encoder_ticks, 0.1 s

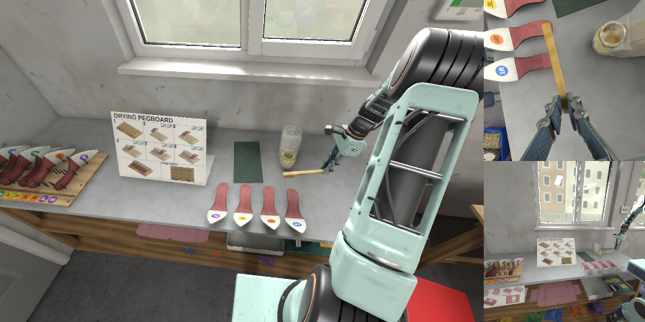R joints 19 43 -3 91 15 53 55, 526 -143 150, -4 20 -98, 100 7 -3, 13. Torso joints 409. Base. Head 6 49. Camera -2 143 763, 66 7 -75, 10 -99 0
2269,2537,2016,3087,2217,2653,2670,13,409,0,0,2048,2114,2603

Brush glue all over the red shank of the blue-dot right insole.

2198,2513,1993,3050,2184,2672,2740,9,409,0,0,2048,2112,2602
